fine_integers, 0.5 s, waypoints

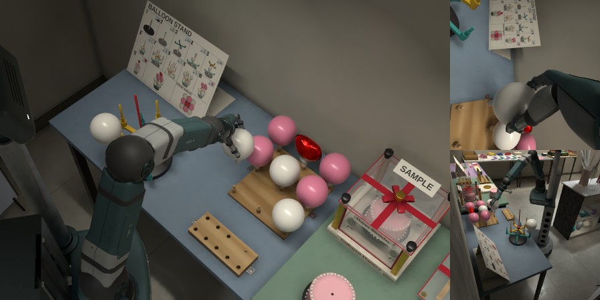R 466 419 271, 41 -10 -90, 24 97 0, 83, tips 15 -2 125, 21 97 126, 4 95 125. Base. Camera 243 -533 1597, 11 57 -82, 98 -18 1
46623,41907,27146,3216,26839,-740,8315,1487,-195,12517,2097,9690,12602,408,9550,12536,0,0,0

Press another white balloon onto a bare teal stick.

41054,52563,31360,870,27035,-177,6800,1516,726,12631,2089,9018,12703,406,9265,12541,4,0,3
